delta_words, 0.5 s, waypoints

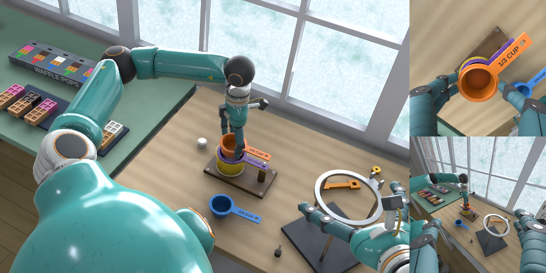R 262 579 437, -10 37 92, 98 -11 15, 126, tips 0 -75 146, 12 74 147, -12 74 147. L 119 876 850, 3 100 1, 22 1 -98, 67, tips 0 44 146, 12 -40 147, -12 -40 147. Base. Camera 988, 4 71 70, 100 -5 0

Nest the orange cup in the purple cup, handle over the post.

R right 0 L down 20 tipaway 1 tipleft 1 close 15t500490499i500509499m500506500 B500500500
